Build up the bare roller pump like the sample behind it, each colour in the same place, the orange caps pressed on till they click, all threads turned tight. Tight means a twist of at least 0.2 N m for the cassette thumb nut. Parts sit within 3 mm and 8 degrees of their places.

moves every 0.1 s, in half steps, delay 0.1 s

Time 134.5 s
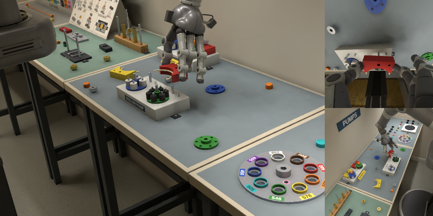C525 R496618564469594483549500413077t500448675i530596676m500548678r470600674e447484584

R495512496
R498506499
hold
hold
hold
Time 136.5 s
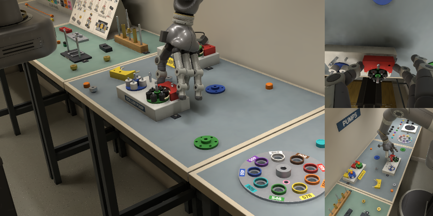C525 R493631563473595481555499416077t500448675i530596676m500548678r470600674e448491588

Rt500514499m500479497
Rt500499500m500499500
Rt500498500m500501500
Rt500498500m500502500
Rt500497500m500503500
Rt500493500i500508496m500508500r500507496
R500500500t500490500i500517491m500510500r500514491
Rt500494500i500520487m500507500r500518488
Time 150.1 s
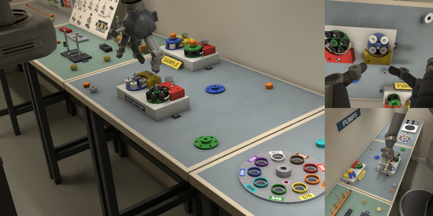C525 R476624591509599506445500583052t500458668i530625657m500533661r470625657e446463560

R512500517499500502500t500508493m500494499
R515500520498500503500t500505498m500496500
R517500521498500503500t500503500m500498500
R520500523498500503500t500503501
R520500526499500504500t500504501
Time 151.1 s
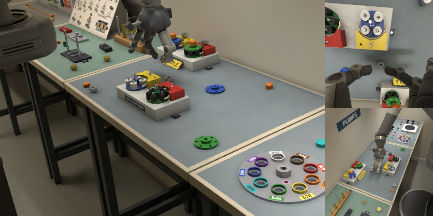C525 R486626604503600502444500583029t500472658i530625657m500525660r470625657e455472563

R517524521498500503500
R513526518e513528518
R512526514500500503500e512526517
R508526512e512526514
R508522509500500500500e511522512
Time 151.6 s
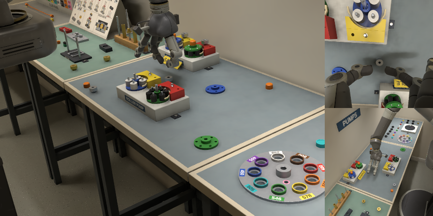C525 R490633608500600500444500583028t500473658i530625657m500525660r470625657e459478567

R505520507
R502514504500500500500
R502510501
hold
R500500500
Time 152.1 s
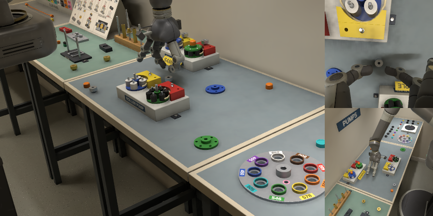C525 R491637610500600500444500583028t500473658i530625657m500525660r470625657e461483569

hold
R500500500
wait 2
R500512500
R499526502
R499532502
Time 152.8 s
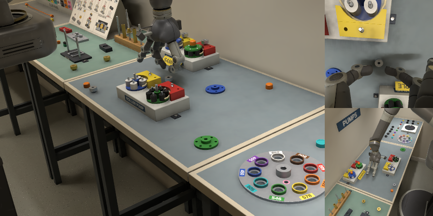C525 R491638610500600500444500583028t500473658i530625657m500525660r470625657e461484570

R499528502
R500522500
R501514498
R501506498
hold
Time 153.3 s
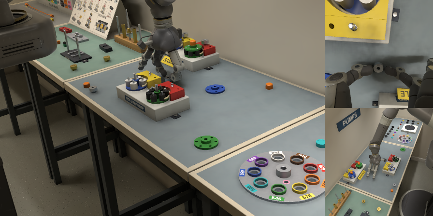C525 R490645610500600500444500583028t500473658i530625657m500525660r470625657e463489572

hold
Rt500504499m500495500
hold
Rt500504500
Rt500503500m500495500
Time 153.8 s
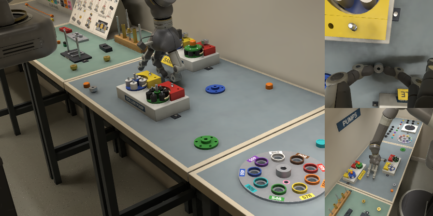C525 R490645610500600500444500583022t500476658i530625657m500521660r470625657e463489572

Rt500503500m500495500
Rt500499499m500498499
Rt500501498i500496503m500496497r500497502
Ri500494505r500496504
Rt500504499i500493506m500495499r500494505
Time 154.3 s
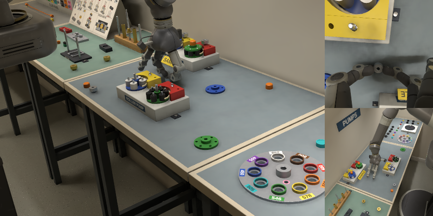C525 R490645610500600500444500583019t500476657i530623659m500518659r470623658e463489572

Ri500493505m500496499r500492506
Ri500493505r500494504
Rr500495504
Rr500497502
R500496500
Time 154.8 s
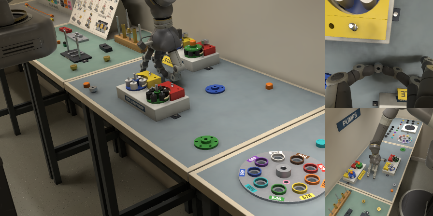C525 R491645610500600500444500583018t500477658i530613666m500518660r470615665e463489572

R500486500
R501464493500502500500
R500434477500508500500t500504498i500497502m500494497r500498502
R502414453500516500500t500505498i500495503m500493497r500496503
R505410427500524500500i500494504m500492497r500494504
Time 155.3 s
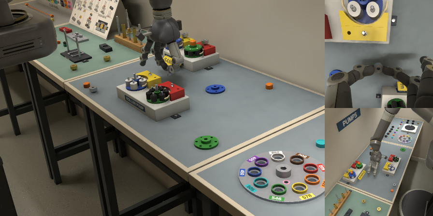C525 R491634607500600500448500585018t500477658i530612667m500518660r470612667e461482568

R508428404499532502500i500494504m500491496
R508456391499538502500t500506497i500494504m500490496r500495503
R508482388499540502500t500507496i500494503m500489495r500495503
R509494389499538502500t500508496i500494503r500494503
R508500404499534502500i500494503m500488494r500494503
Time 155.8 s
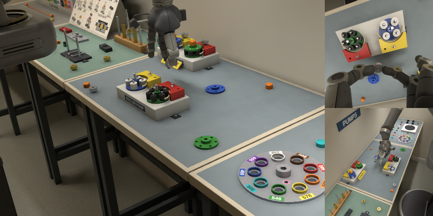C525 R493621579500600500478500598017t500477658i530603672m500518660r470604672e456466551

R505504427500526500500i500495503r500494503
R502510453500516500500i500495502r500495503
R500514477497506500500
R501514493497502500500
R500508500
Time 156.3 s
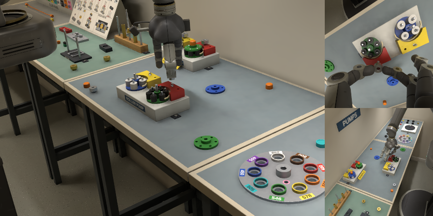C525 R494623564500600500496500600017t500477658i530595676m500518660r470597676e458464543

hold
hold
hold
hold
R500510500
R501520498
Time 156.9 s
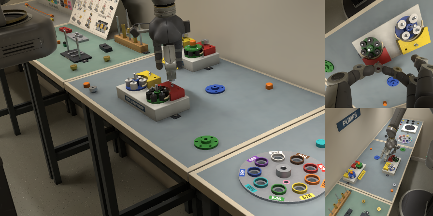C525 R494624564500600500496500600017t500477658i530595676m500518660r470596676e458465544

R500520500
R500512500
R500506500
hold
hold
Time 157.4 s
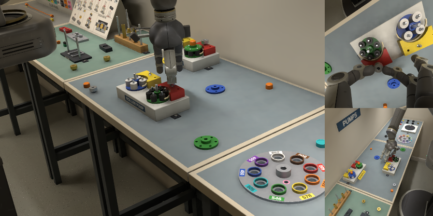C525 R494627564500600500496500600017t500478658i530595676m500518660r470596676e461467545

R503506500500532500500
R503506500500566500500
R503506500500592500500
R503506500500610500500
R504506498500616500500e485506542
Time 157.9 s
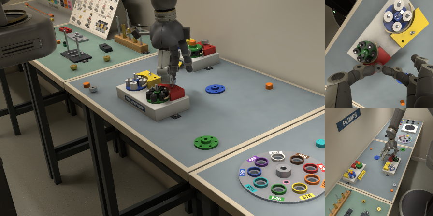C525 R494627564500600500538500592017t500478658i530595675m500518660r470596676e459467549

R504506498500616500500
R502506497500616500500
R502506497500618500500
R501506496498618499500
R501506496498616499500
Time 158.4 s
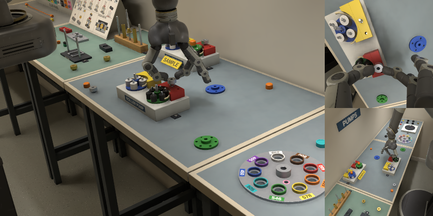C525 R494627564499600500600501507017t500477658i530595675m500518660r470596676e454468559

R499506494500616500500
R499506494500618500500
R499506494498618499500
R498506496498616499500
R498506496500616500500
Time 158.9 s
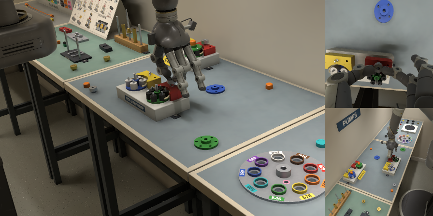C525 R494627564500600500550500414017t500477658i530595675m500518660r470596676e447472571

R497506498499618502500e468534559
R497506498497618500500
R496506499498616499500
R496506499500614500500
R496506499499610502500
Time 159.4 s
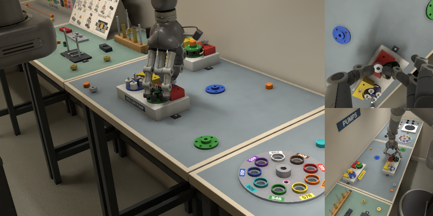C525 R494627563500600500445500417017t500477658i530595675m500518660r470596676e438479585

R497506500499598502500
R497506500500580500500t500507497i500499501m500490495
R497506500500548500500t500503499i500500501m500496498
Rt500499500i500500499m500501500
Rt500498500i500500499m500502500
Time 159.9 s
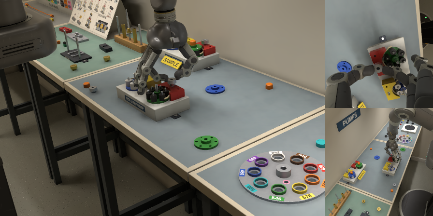C525 R494627564500600500402500481017t500477658i530595676m500518660r470596676e432487594

Rt500496500m500504500
Rt500496500i500501500
Ri500502499m500504500r500502499
Rt500499500i500507497r500507497
R500500500500498500500t500501500i500517491r500516491
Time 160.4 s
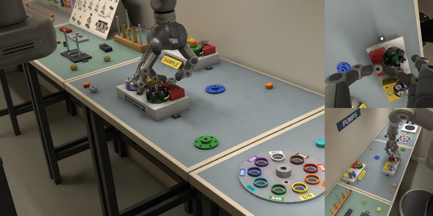C525 R493628564500600500402500482025t500473658i530596675m500522660r470596676e433487594

R501500498500472500500i500517490r500520487
R501500498500442500500i500519488r500516488
R501498498500416500500i500514490r500511492
R500498500500398500500r500508493
R500500500500390500500i500504497
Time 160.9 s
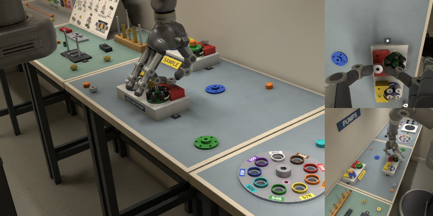C525 R494628563500600500417500445026t500474658i530620661m500523660r470618662e436484590

R501500498500386500500i500502498r500504497
R501500498500386500500i500501499
R503498500502386501500i500501499
R502498501502386501500i500504496
R500500500500386500500i500504496
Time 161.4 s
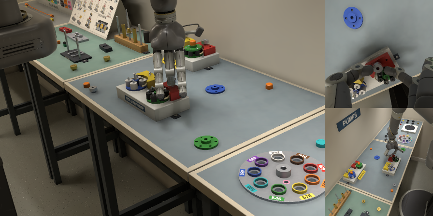C525 R494628563500600500510500401026t500474658i530622660m500523660r470625657e444475577

R500500500500386500500
R502500501500386500500
R502500501500386500500i500504496
R500500500500386500500i500503497
R500498500502386501500
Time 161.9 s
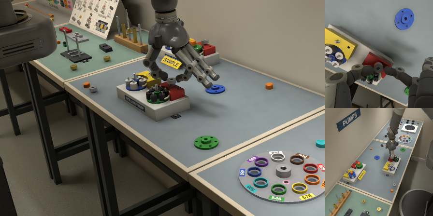C525 R494628564500600500594500465026t500474658i530622660m500523660r470625657e451470564

R500500500500388503500
R502500501500388500500
R499500502500386500500
R499498502500386500500
R499500502500388500500t500502500m500498500
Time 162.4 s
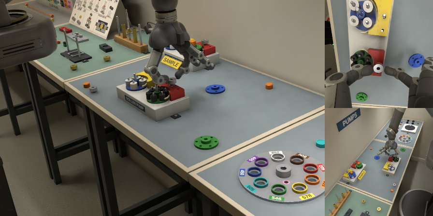C525 R494628564500600500573500568026t500474658i530621660m500523660r470625657e457468553

R498500499500402500500t500501500i500503497
R498500499500420500500t500501500i500504497m500499500
R500500500500452500500t500504500m500495500
R500500500499484502500
Rt500504500m500495500
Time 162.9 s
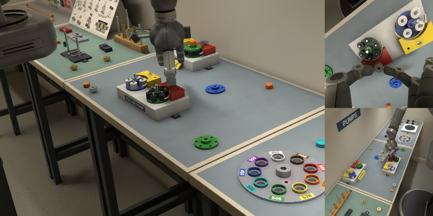C525 R494628564500600500500500600022t500476658i530623659m500521660r470625657e461467545

Rt500499500m500499500
Rt500502498i500497502m500495497r500498502
Rt500505497i500493506m500491495r500494505
Rt500504498i500493506m500493497r500493506
Rt500505498i500492506m500492497r500492506
